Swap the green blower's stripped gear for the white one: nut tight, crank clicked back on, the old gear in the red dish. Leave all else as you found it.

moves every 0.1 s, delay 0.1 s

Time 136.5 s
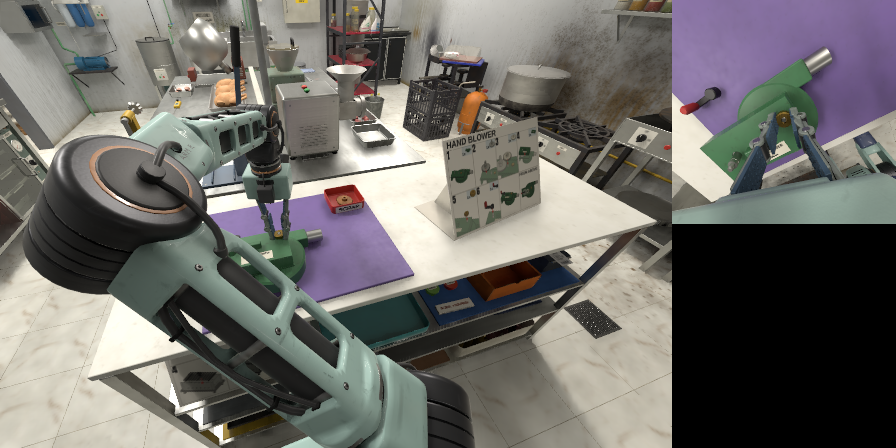C541 R464618376500600500600500502022e461532289

R499500499500500500524
hold
hold
hold
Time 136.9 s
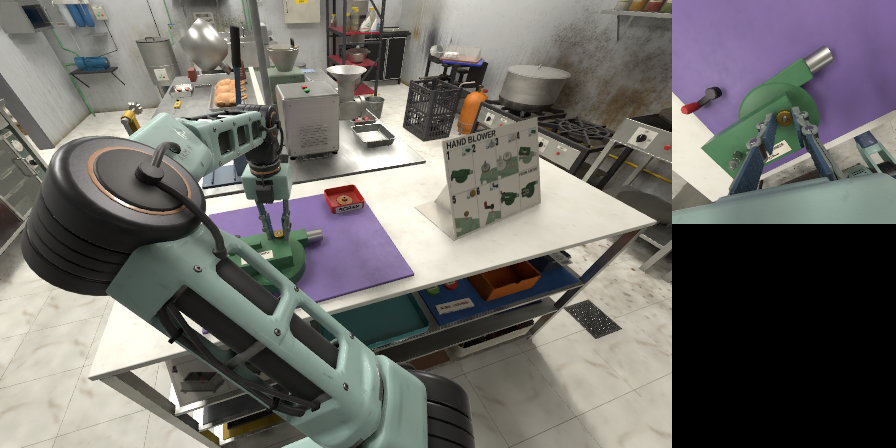C541 R464618376500600500600500502034e461532289

hold
hold
R500498500500498500500
R500491500500492500500
R500485500500487499500
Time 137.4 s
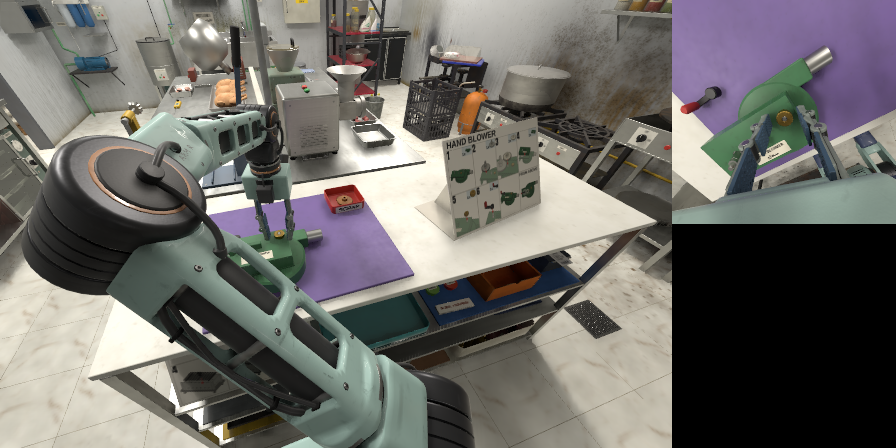C541 R464618376500600500600500503046e462532289

R499482501499484499500
R494484502499483499500
R489489505500482500500
R484495507500482500500
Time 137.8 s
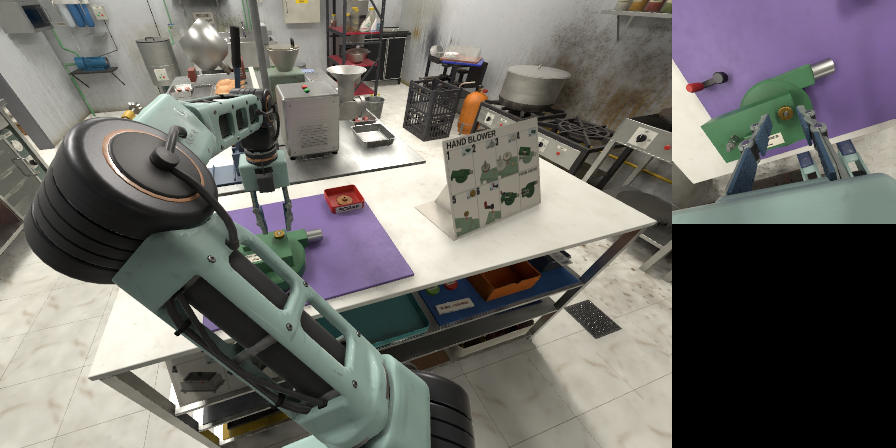C541 R463611376501600500597499526046e465529289

R481498509499482499500
R480500509499482499500
R479501509500482500500
R479500509500482500500
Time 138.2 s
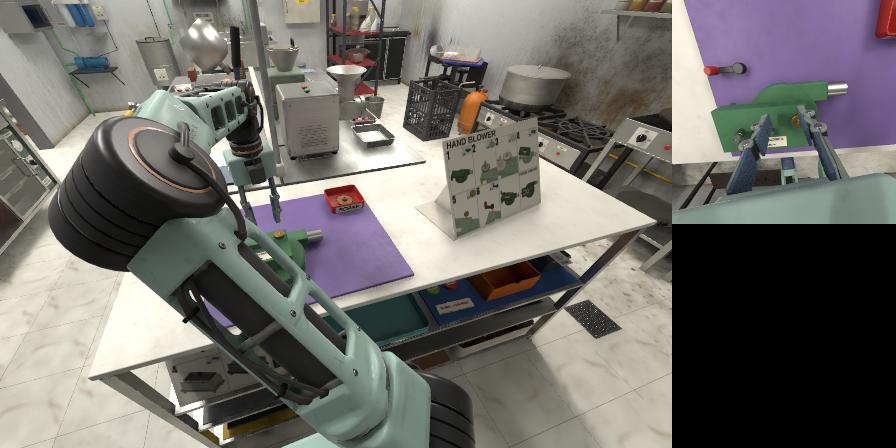C541 R455609380502600499586499551046e465531293

R479500509500482500500
R479501509500482500500
R479500509500482500500
R479500510500482500500
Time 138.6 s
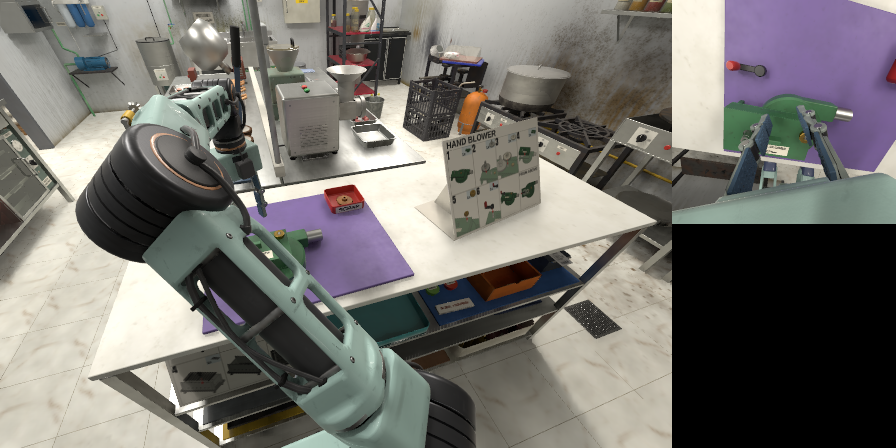C541 R446609384503600499568498573046e464534299

R480501509500482500500
R480502509500482500500
R481503508500482500500
R484505508500482500500e496513511
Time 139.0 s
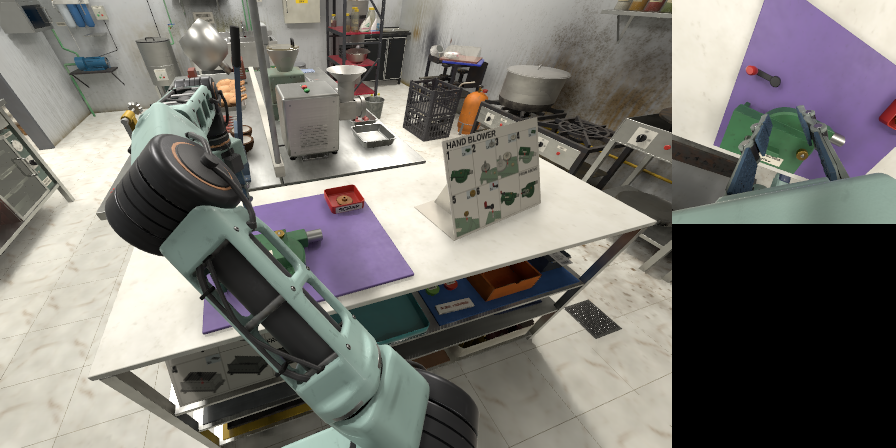C541 R437610388504600500546498589046e463539305

R486508506500483500500
R488510505500483500500
R491511504500482500500
R493513503500482500500
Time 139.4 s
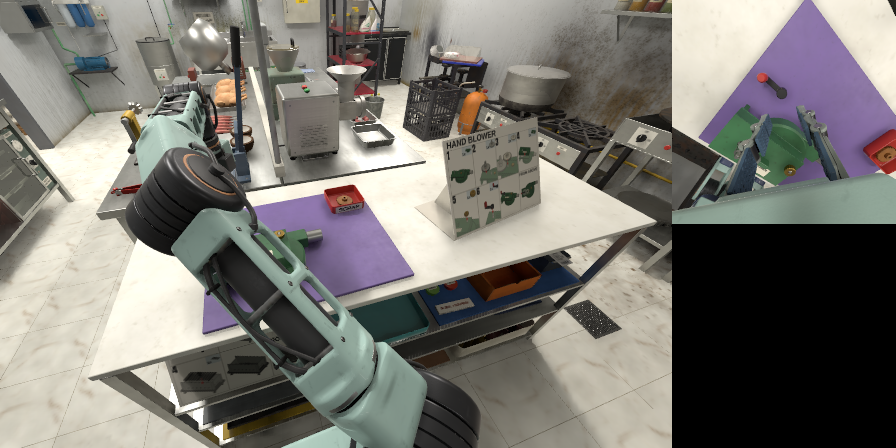C541 R431613390505600500520499598046e462544309

R495515503500482499500
R496516502500482499500
R498518501499482500500
R499519501499483500500
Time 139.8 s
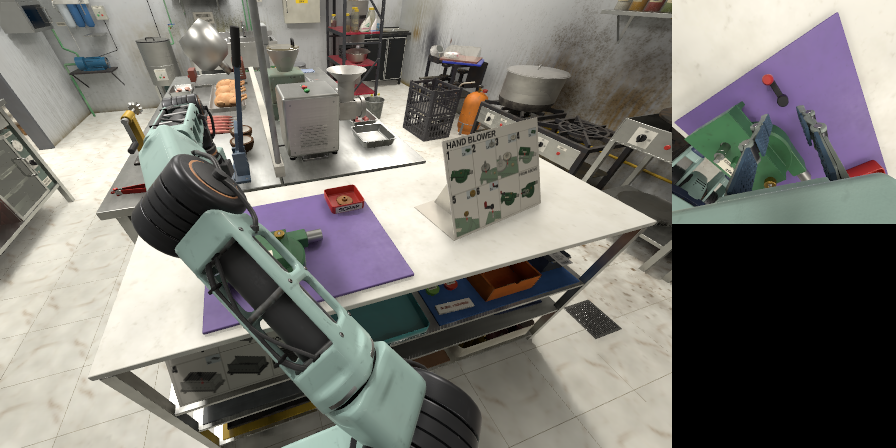C541 R428620391506600501492499600046e461547311

R500517501500485500500
R499512500500489500500
R499505500
R500502500500499500500
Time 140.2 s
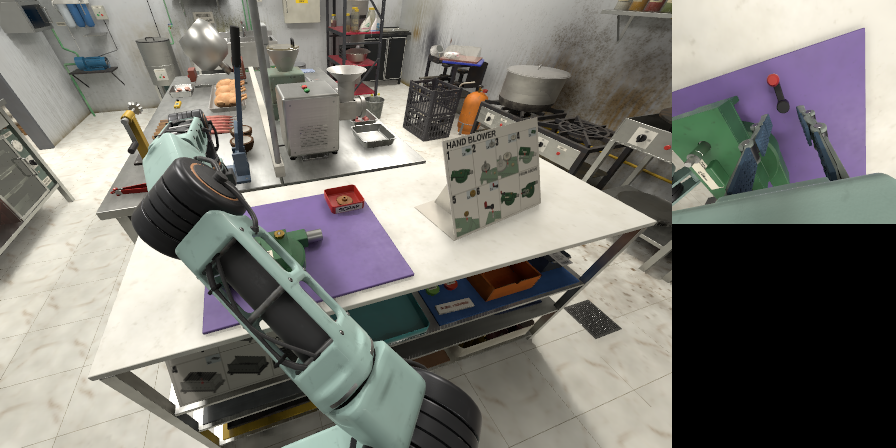C541 R428627392505600502470500595046e460548311

hold
hold
hold
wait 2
R500510500
